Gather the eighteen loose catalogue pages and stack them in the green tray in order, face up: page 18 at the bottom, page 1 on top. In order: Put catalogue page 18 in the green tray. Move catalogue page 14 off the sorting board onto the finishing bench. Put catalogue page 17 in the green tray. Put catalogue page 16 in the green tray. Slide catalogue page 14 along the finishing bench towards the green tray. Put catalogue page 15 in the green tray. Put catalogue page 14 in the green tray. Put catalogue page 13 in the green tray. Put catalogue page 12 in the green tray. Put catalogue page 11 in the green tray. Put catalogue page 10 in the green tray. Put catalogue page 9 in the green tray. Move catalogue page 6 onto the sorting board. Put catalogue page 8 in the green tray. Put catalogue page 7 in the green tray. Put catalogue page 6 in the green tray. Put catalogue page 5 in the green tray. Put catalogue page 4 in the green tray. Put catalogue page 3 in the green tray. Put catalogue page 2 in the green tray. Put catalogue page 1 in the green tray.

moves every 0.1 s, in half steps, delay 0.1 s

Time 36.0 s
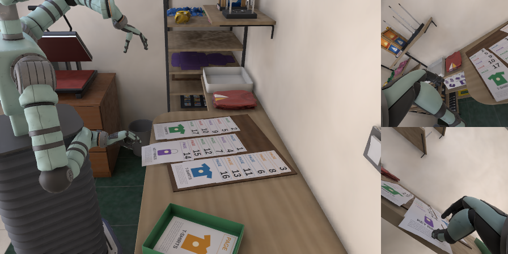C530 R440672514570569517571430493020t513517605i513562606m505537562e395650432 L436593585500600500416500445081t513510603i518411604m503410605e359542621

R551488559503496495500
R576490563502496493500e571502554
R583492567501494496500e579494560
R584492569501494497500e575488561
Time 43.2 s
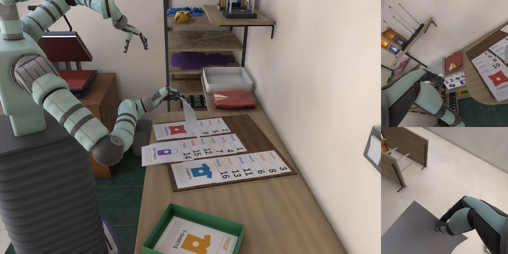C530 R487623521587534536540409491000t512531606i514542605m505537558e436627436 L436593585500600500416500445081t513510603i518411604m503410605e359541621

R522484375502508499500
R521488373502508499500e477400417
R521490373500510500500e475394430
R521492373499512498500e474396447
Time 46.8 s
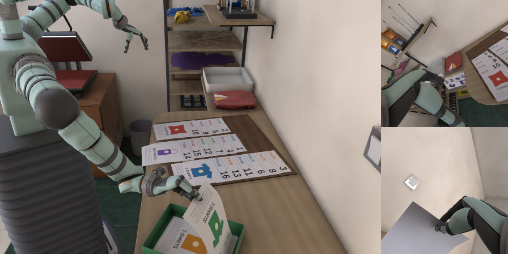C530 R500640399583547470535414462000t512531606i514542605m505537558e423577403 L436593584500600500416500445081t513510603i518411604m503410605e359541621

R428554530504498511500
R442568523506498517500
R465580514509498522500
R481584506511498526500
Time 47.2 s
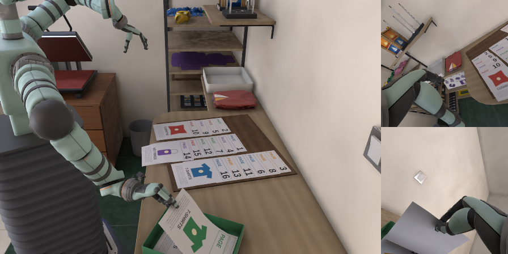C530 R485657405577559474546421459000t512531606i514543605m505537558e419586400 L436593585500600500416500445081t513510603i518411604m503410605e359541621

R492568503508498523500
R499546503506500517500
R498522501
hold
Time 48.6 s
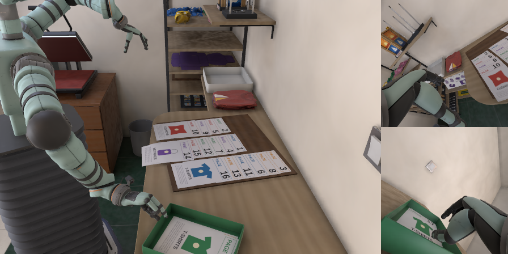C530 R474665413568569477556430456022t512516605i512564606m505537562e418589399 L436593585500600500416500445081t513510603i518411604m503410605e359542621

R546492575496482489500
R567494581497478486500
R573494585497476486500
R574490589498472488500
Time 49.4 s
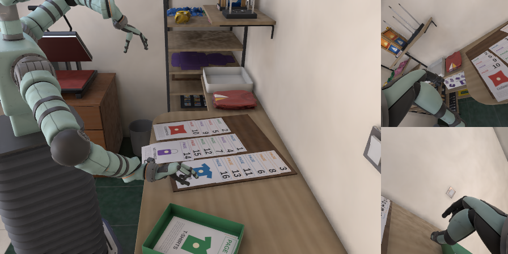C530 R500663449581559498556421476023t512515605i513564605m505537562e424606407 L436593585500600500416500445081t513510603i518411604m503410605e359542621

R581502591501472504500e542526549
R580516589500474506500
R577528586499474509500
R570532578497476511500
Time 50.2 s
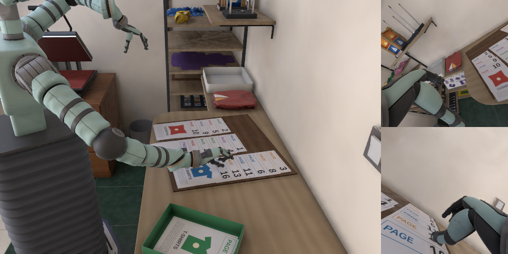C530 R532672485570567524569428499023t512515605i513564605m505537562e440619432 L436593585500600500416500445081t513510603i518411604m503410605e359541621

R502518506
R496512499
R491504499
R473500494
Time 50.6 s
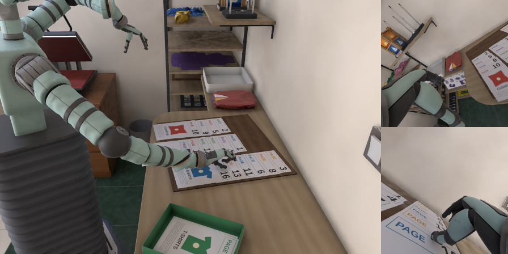C530 R534676487567570525572431502022t513516605i513564605m505537562e441620436 L436593585500600500416500445081t513510603i518411604m503410605e359541621

R453498490t500498500
R432496485t500497500
R416496482t500496500e477482449
R409496480
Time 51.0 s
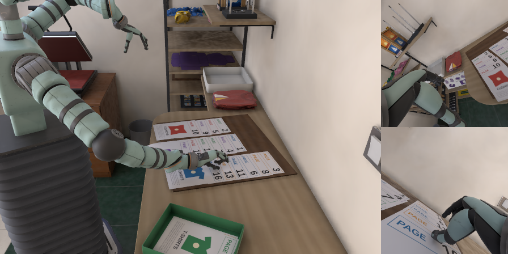C530 R523676484566571525573431502021t513517604i513564605m505537562e437618426 L436593585500600500416500445081t513510603i518411604m503410605e359541621

R407498480t499496500
R408498482
R415496484
R444482489t499496500
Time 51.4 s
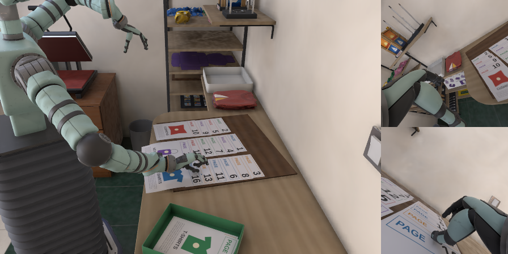C530 R505676481566571525572431502022t513516604i513564605m505537562e432615419 L436593585500600500416500445081t513510603i518411604m503410605e359542621

R468468494
R454476490503502497500t500500501
R427490484502504493500t500502500
R412496483501506491500
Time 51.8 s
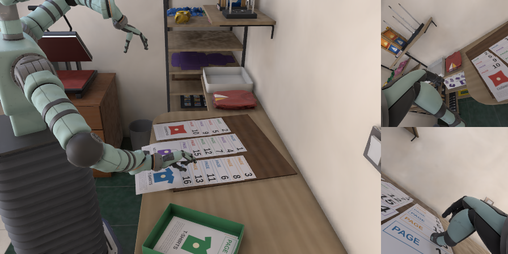C530 R494672478567570525572431501025t512513604i513564605m505537562e428611413 L436593585500600500416500445081t513510603i518411604m503410605e359542621

R408498484503506491500
R408498484503506491500
R410498483503508491500
R412500483504508492500e453522484
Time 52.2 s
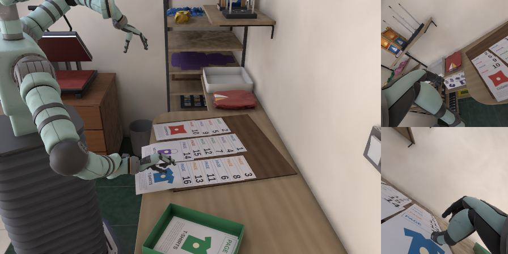C530 R475672474572565523568426497023t512515604i513564605m505537562e419615408 L436593585500600500416500445081t513510603i518411604m503410605e359542621

R412500483501506491500
R410500483501506491500
R412502483504506492500
R427520484503504495500
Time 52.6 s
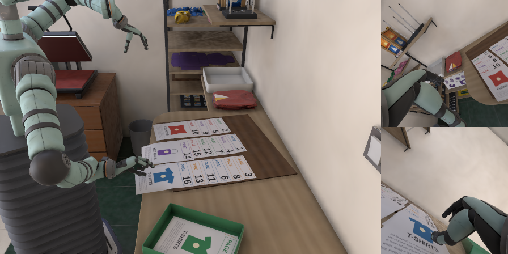C530 R456672470577561520563423492023t512515604i513564605m505537562e407620404 L436593585500600500416500445081t513510603i518411604m503410605e360542621

R446542490
R476554497
R507552502
R534530508
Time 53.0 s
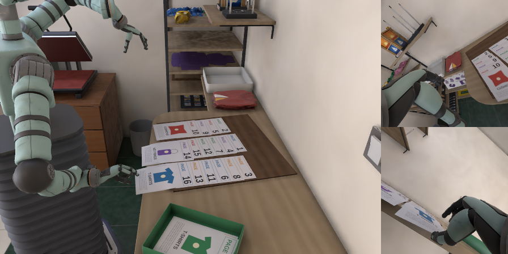C530 R445680467579558519561421490023t512515604i513564605m505537562e397626405 L436593585500600500416500445081t513510603i518411604m503410605e360542621

R549506513e539504516
R532496508
R509494503
hold
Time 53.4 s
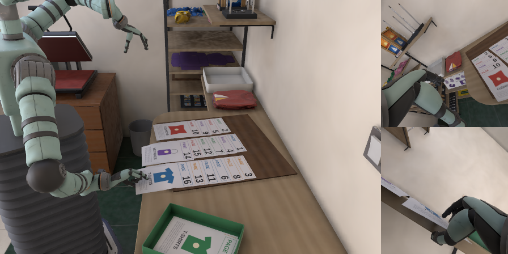C530 R453685469579559519561421490023t512515604i513564605m505537562e403629408 L436593585500600500416500445081t513510603i518411604m503410605e360542621

hold
hold
hold
R498492507500504500500t500504500i500496500
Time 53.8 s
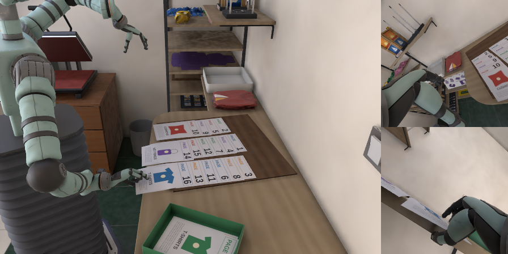C530 R453685469579559519561421490023t512515604i513564605m505537562e403628408 L436593585500600500416500445081t513510603i518411604m503410605e360542621

R497486511500508500500
R494480508t500504500i500496500
R493474504t500504500i500496500
R494472500499500498500t500504500i500496500
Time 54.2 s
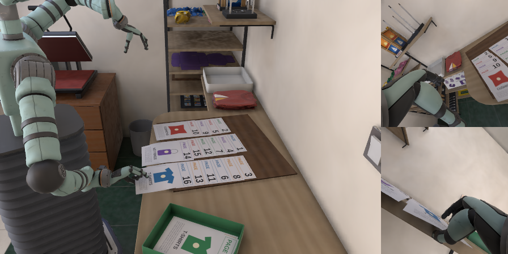C530 R453682471579559516561422488018t512518604i513560605m505537562e402629409 L436593585500600500416500445081t513510603i518411604m503410605e360542621

R494472500i500496500
R494476500t500504500i500496500
R496482499t500504500i500496500
R496484499t500504500i500496500
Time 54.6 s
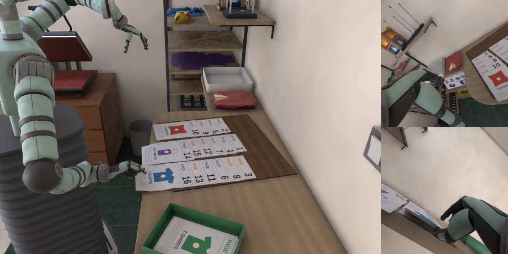C530 R452677471579559516561421488012t513522604i513556605m505537562e401627407 L436593585500600500416500445081t513510603i518411604m503410605e360542621

R496486499t500504500i500496500
R496488499t500504500i500496500
R496490499t500504500i501495500
R496488499t500504500i501495500
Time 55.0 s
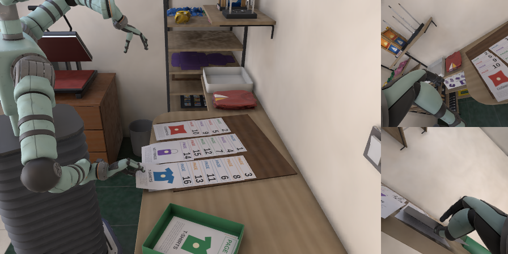C530 R451675471579559516561421488005t513527604i513551605m505537562e401626406 L436593585500600500416500445081t513510603i518411604m503410605e360542621

R498482501t500504500i501495500
R503466503501500496500t500504500i500495500
R509448503501500491500t500504500i500495500
R523428505503500489500t500504500i501495499
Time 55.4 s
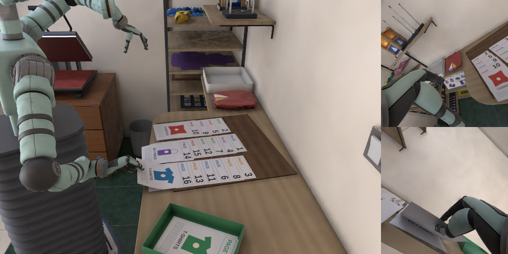C530 R452671471580558516560421488000t513531604i514546606m505537562e401624405 L436593585500600500416500445081t513510603i518411604m503410605e360542621

R534414508504500486500t500505500i501494498e528466491
R546410510503500482500t500506499e539466496
R554414511503500482500t500506498
R563420511502500487500t501509498i501494498m500500498
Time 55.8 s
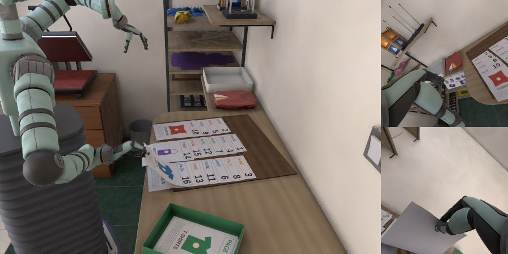C530 R460653472585549517551415487000t512531606i514542605m505537562e407617403 L436593585500600500416500445081t513510603i518411604m503410605e360542621

R568424507503500489500m500500497
R576428494
R578434474501500496500m500500498
R568436444501506496500i501494498
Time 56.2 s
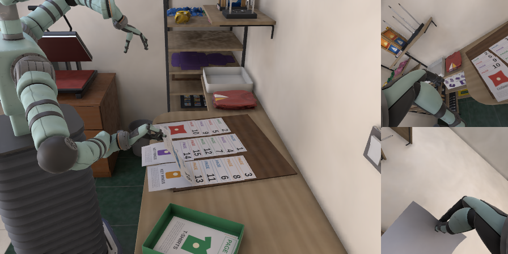C530 R476637473589542518545412485000t512531606i514542605m505537560e418606403 L436593585500600500416500445081t513510603i518411604m503410605e360542621

R555438417499512498500m500500499
R543446399499518498500
R537456391499524498500
R536466385500530500500
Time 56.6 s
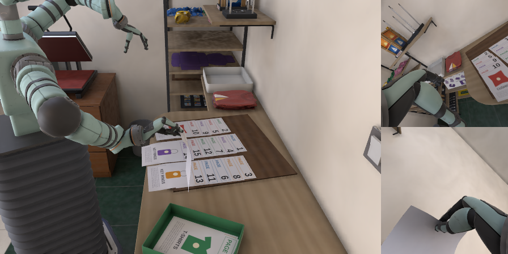C530 R490624456591541512542411482000t512532606i514542605m505537559e423579403 L436593585500600500416500445081t513510603i518411604m503410605e359542621

R535476383500532500500
R534486387501534502500
R532494394502534506500
R530496401501534510500
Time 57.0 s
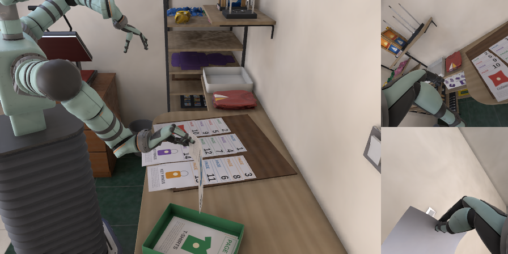C530 R499619428590542490538412472000t512532606i514542605m505537558e426560409 L436593585500600500416500445081t513510603i518411604m503410605e359542621

R529498404503534514500
R529500402502528512500
R531504403501518508500
R530510414
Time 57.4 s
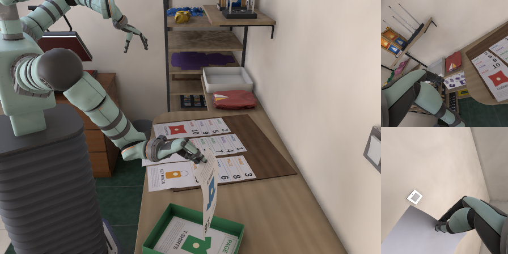C530 R506619409583549473538415463000t512532606i514542605m505537558e426557411 L436593585500600500416500445081t513510603i518411604m503410605e359542621

R525516429
R511512458
R499504485
hold
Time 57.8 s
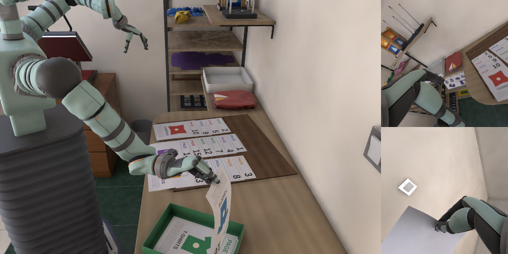C530 R512622394582550471538416461000t512532606i514542605m505537558e425561408 L436593585500600500416500445081t513510603i518411604m503410605e359542621

hold
R496498499500502500500
hold
hold
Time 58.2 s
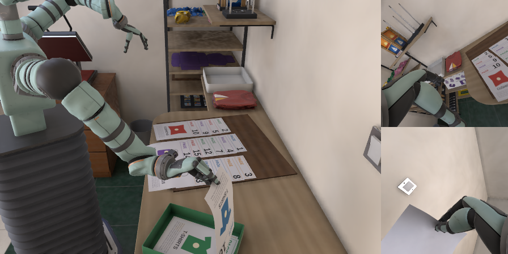C530 R512622394581550470538416461000t512532606i514542605m505537558e425562408 L436593585500600500416500445081t513510603i518411604m503410605e359542621

hold
R496496501
hold
hold
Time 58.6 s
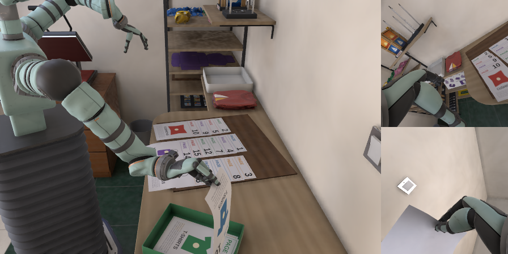C530 R512623394581550470537416461000t512532606i514542605m505537558e425562408 L436593585500600500416500445081t513510603i518411604m503410605e359542621

R499500511
R504510518
R503544514
R492576507
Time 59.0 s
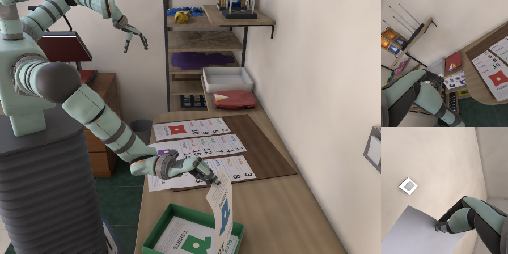C530 R513624396581550470537416461000t512532606i514542605m505537558e425564407 L436593585500600500416500445081t513510603i518411604m503410605e359542621

R456566513500498500500
R422544524
R409538530
R413542529
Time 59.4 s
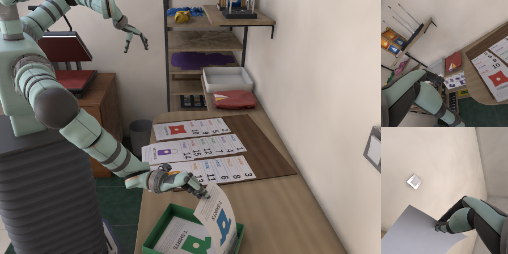C530 R502639400581550470538416461000t512532606i514542605m505537558e422577402 L436593585500600500416500445081t513510603i518411604m503410605e359542621

R423556523502498506500
R435570520504498511500
R455582511507500521500
R474584504511500526500
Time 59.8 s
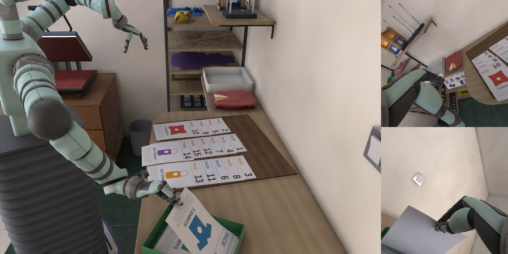C530 R488651405579554472542418461000t512532606i514542605m505537558e418584400 L436593585500600500416500445081t513510603i518411604m503410605e359542621

R486570503510500524500
R494548502506500517500
R496524501503500509500
hold
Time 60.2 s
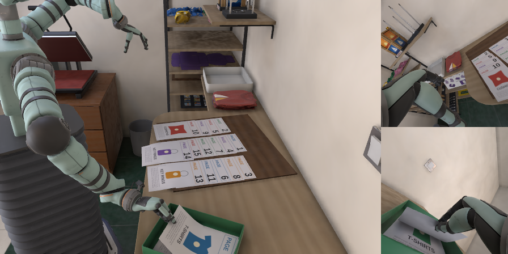C530 R484668405569568475554429456000t512532606i514542605m505537558e416592399 L436593585500600500416500445081t513510603i518411604m503410605e359542621

hold
hold
R498494501
R492490503t500503498i500499499
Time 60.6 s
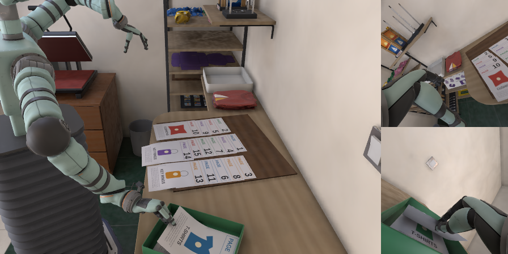C530 R484669406568569476556430455000t512532606i514542605m505537558e416593399 L436593585500600500416500445081t513510603i518411604m503410605e359542621

R464484512t500492499i499511501m500500502e504484501
R439478526t500485499i498522501m500500504
R442476547t501484499i499519500
R454478566500498500500t500489499i499514498
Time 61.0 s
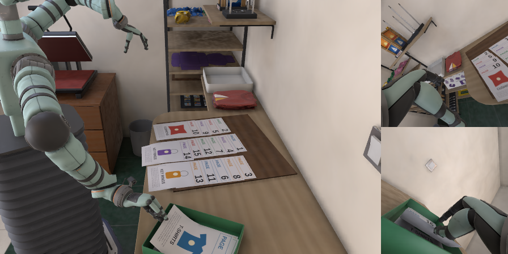C530 R476666410568569476556430455010t512523605i513555607m505537561e416589399 L436593585500600500416500445081t513510603i518411604m503410605e359542621

R464484582499492498500
R470490594499488496500i500503500
R468494606498484494500
R465494617500480494500
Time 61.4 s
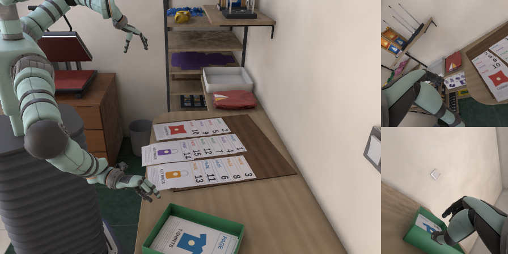C530 R468664429570568480558429460023t512515604i513564605m505537562e415595399 L436593585500600500416500445081t513510603i518411604m503410605e359542621

R462494620500480494500
R463494622500480494500
R463496622500480494500
R463496622500480494500
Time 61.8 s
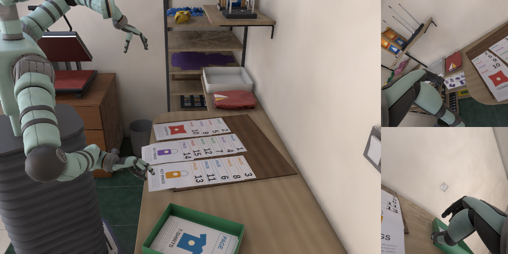C530 R461663455575566490560427468023t512515604i513564606m505537562e409614402 L436593585500600500416500445081t513510603i518411604m503410605e359542621

R462496620500480494500e478586554
R464500619500480494500e485580562
R464512619500480494500e485576570
R463524618500480494500e489568575
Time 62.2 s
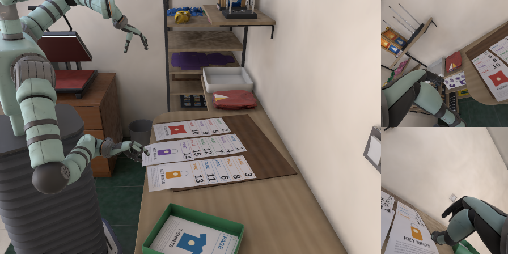C530 R452664485579562501560423478023t512515604i513564606m505537562e401638418 L436593585500600500416500445081t513510603i518411604m503410605e360542621

R466530606501480496500e494554571
R470530594501482496500e499544566
R477526577501486497500e502532556
R481522557502490499500e502522544
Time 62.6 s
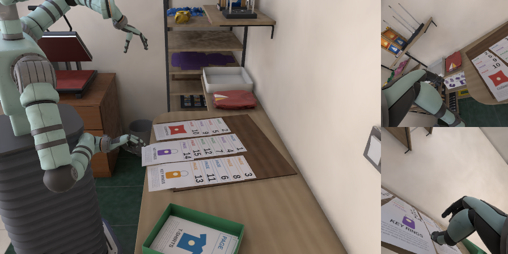C530 R446671504580559509560421484023t512515604i513564606m505537562e400647429 L436593585500600500416500445081t513510603i518411604m503410605e360542621

R483530531502492499500
R488542508
R498550501
R511550503
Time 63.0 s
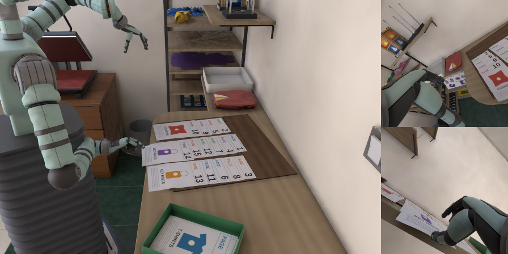C530 R444679510580558513560421486023t512515604i513564606m505537562e400651436 L436593585500600500416500445081t513510603i518411604m503410605e360542621

R529530505
R539508508
R525496506
R507496502
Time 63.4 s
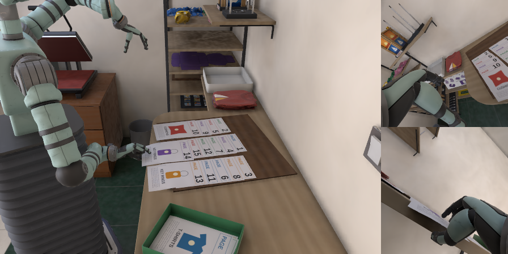C530 R450685512580558513560421486023t512515604i513564606m505537562e404651440 L436593585500600500416500445081t513510603i518411604m503410605e360542621

hold
R497496499
Rt500503500i499496499
R502492499t500505500i499494499
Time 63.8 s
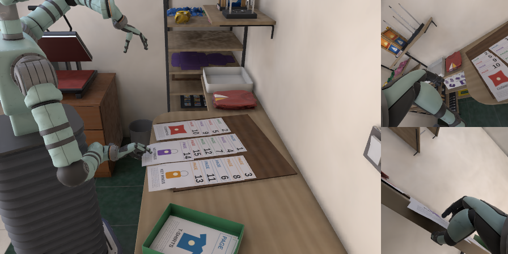C530 R451685512580559513560421486023t512515604i513563606m505537562e405651440 L436593585500600500416500445081t513510603i518411604m503410605e359542621

R506486500i500495500
R504480501t500504500i500496500
R497474499t500503500i500496500e505496496
R495472497t500503500i500495500e503496495
